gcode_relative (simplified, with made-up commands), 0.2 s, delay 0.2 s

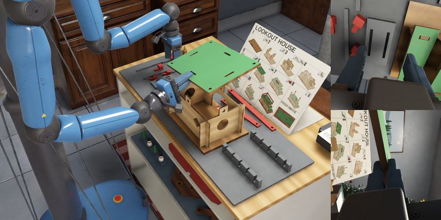R 447 64 284, 72 68 14, -25 6 97, 9. L 379 400 146, 0 1 -100, 51 -86 0, 58. Base. Camera 430 -1030 1063, -5 76 -65, 100 3 -5

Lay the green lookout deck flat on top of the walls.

T1 G91 G1 X-5.4 Y2.5 Z-18.5 A1.2 B4.3 C0.1 S0.0
